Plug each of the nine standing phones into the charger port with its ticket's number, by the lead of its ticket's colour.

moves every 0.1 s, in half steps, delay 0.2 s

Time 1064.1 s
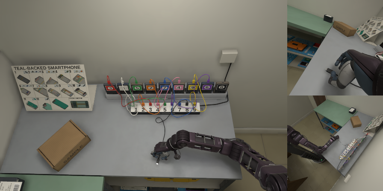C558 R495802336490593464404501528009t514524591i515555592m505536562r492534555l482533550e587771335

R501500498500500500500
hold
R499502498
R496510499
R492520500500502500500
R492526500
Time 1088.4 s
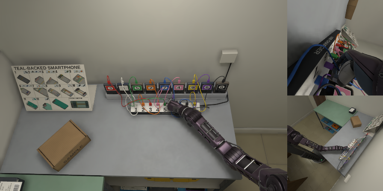C558 R515793417498546589400494501000t514533589i516545590m505538553r491535547l482535543e581775328

hold
R502512499
R501506498
R501504498
R501500498500502500500
hold
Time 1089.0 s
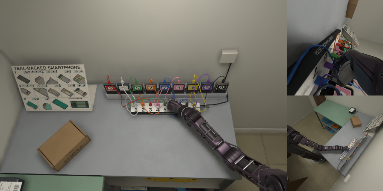C558 R515793417500547588400495503000t514533589i516545590m505538553r491535547l482535543e580775328

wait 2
Rt502510495i502490495
Rt502503498i501497498m500499504r500499503l500500501
Rt501495501i499506501m500498505r500499507l500499504
Rt501493501i499508501m500500505r500499506l501498504
Rt500493501i498509501m500500505l500499503
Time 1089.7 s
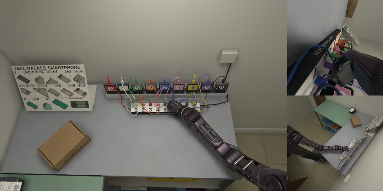C558 R515793417501547588400495504000t514533589i516545590m505537554r491535548l482535543e580776327

Rt501494501i499505501m500500505r500500502
Rt500498501l500500501
Ri500499500l500500501
Rr500500501l500500501
R499496498l500500501
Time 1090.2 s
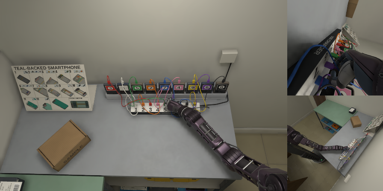C558 R516794417501547588400495504008t514525591i515554592m505536562r491534555l481534548e580776327

hold
R497494497l501500501
hold
hold
Rl500499501
hold
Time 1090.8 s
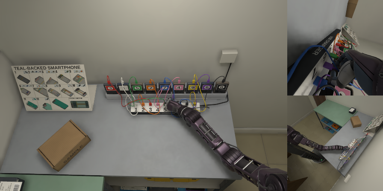C558 R515793417501547588400495504007t514525591i515553592m505536562r491534556l482533550e579776327

hold
R501498491
R502498485
R501498477
R502498472
R501492464
R500480454
R502464439e497524455
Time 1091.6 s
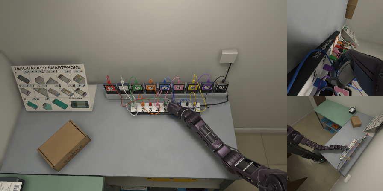C558 R515793414501547588400495504007t514525591i515553592m505536562r491534556l482533550e580778324

R502448424e496524447
R507434414e496522445
R514426410e499520448
R522426409e502518451
R527430410e513514467
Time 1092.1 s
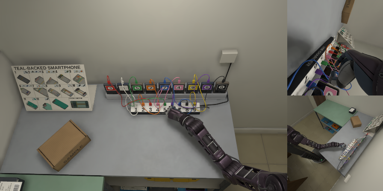C558 R516784398501547588400495503007t514525591i515553592m505536562r491534556l482533550e580783313

R527442423e523510485
R525454438
R515474462
R505488482
hold
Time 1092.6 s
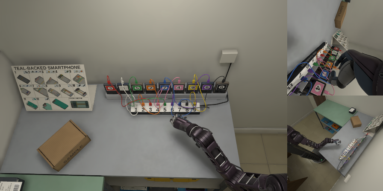C558 R522768379501547588400495504007t514525591i515553592m505536562r491534556l482533550e583787305

hold
hold
Rt499489501i499512500
Rt498481505i498522507
Rt498480506
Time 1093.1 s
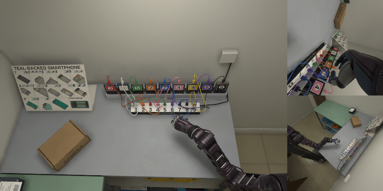C558 R522767377501547588400495504008t514525591i515554592m505536562r491534556l482533550e583787304

hold
Rt500494502
hold
hold
hold
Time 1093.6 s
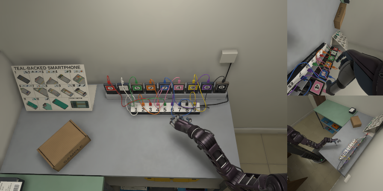C558 R522767377501547588400495504040t512503597i513575599m505536563r491534556l482533550e583787304

hold
hold
hold
hold
hold
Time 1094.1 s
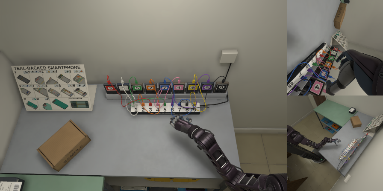C558 R522767377501547588400495504040t513503598i513575599m505536563r491534556l482533550e583787304

done
